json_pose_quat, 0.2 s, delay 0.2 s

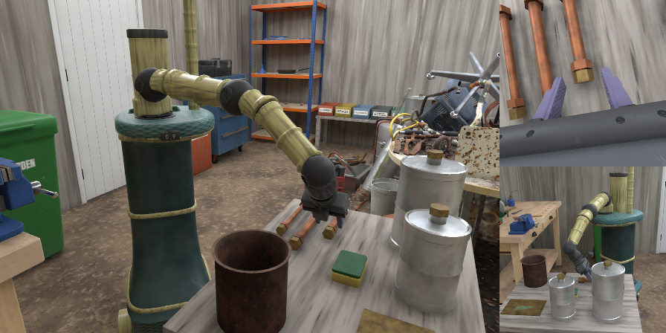R 547 431 61, -40 42 -82, 71 71 2, 51. Camera 1297 -22 500, -91 27 -31, 29 96 0
{"arm": {"position": [0.547, 0.431, 0.061], "rotation": [0.276, -0.362, -0.882, -0.122], "gripper": 0.051}}

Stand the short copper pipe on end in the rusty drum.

{"arm": {"position": [0.529, 0.451, 0.020], "rotation": [0.277, -0.361, -0.882, -0.126]}}
